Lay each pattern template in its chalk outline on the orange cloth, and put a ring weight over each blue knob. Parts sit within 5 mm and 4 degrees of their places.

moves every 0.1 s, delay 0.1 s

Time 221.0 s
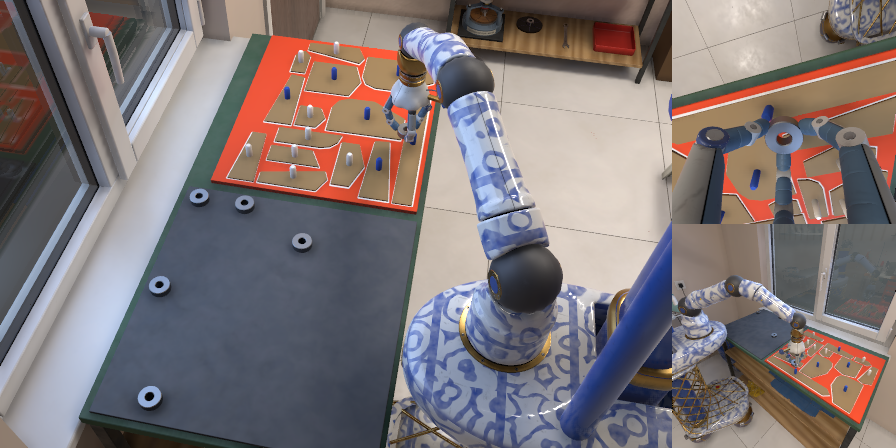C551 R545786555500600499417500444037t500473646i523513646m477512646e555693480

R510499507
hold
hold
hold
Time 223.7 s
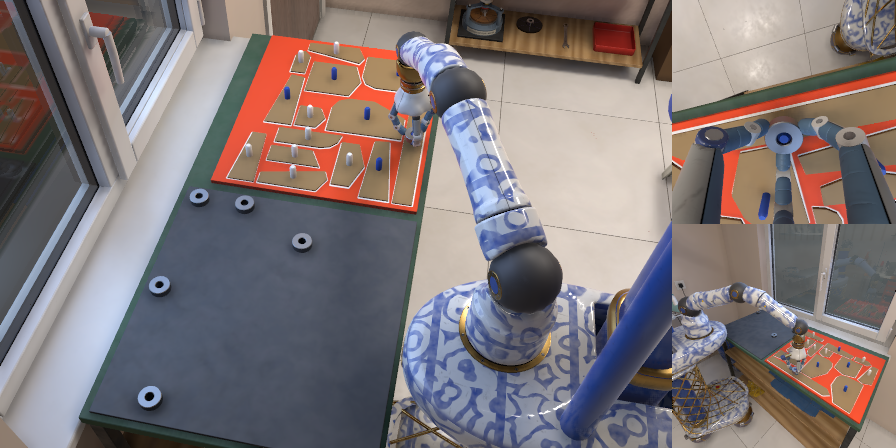C551 R548795558510600501418509443037t500473645i523513646m477512646e554701483

R500505500
R500502500
hold
hold
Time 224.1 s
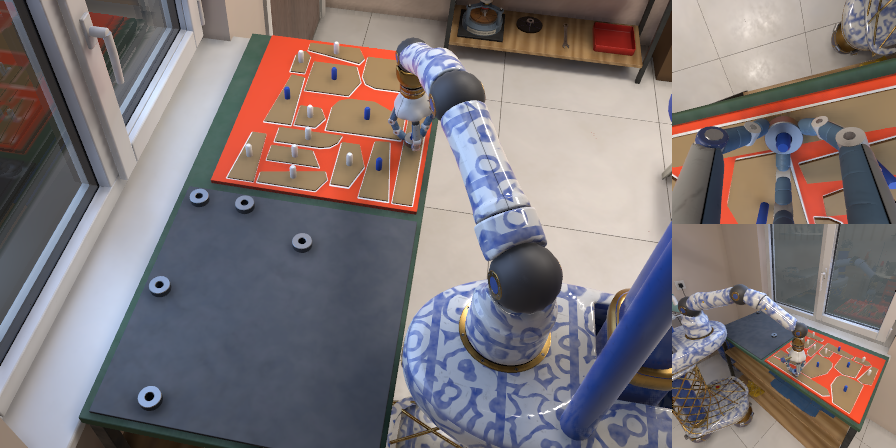C551 R548797558510600501418509443037t500473645i523513646m477512645e554702483

R500500500t500512495i487491494m513492494
R500501500t500504499i495497499m505497499
Rt500499500i500501500m499500500
Rt500499500i501501500m499501500
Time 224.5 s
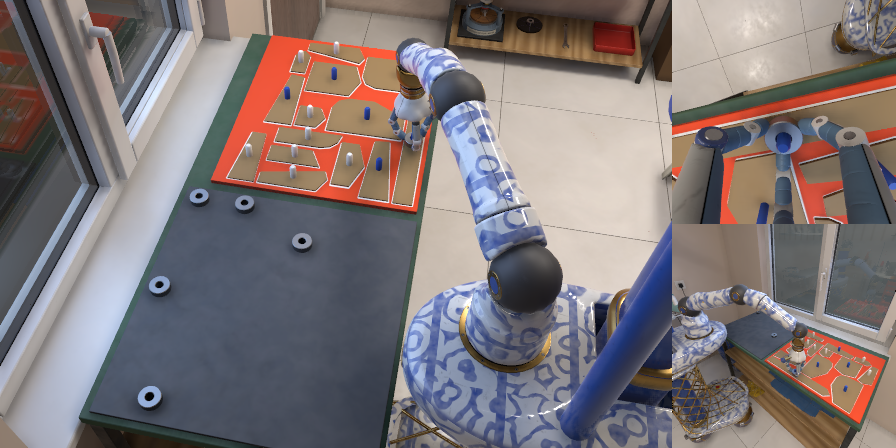C551 R548797558510600502418509443038t500472646i524513646m477512646e554703483

Rt500499500i501501500m498501500
R500498499t500498500i502501500m498501500
R500490500t500494500i506503500m495503500
R499482499t500491500i508505500m493505500
